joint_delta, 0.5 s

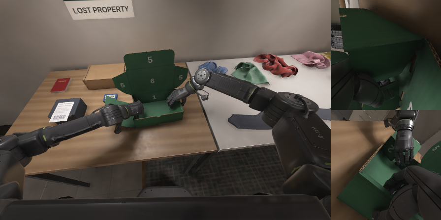R joints 71 33 -85 77 115 -59 -68, 528 -65 44, -1 10 -99, -13 99 10, 36, tips 12 16 104, 18 63 105, 3 66 105, -10 68 102, -23 69 92. L joints 46 53 -73 116 21 -43 -16, 524 145 28, 69 24 -68, -23 97 12, 0, tips 13 -34 104, 17 -45 105, 3 -42 105, -11 -41 101, -23 -40 91. Torso joints 692. Base. Head -1 53. Camera 126 -2 554, 60 -1 -80, -2 -100 0

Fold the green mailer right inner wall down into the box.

R521486470502454497543497t501501500i500500500m500497500r500495500l500494500 L500498499497499501499501t502480491i500511496m501508496r501501500l500500500 B500500500
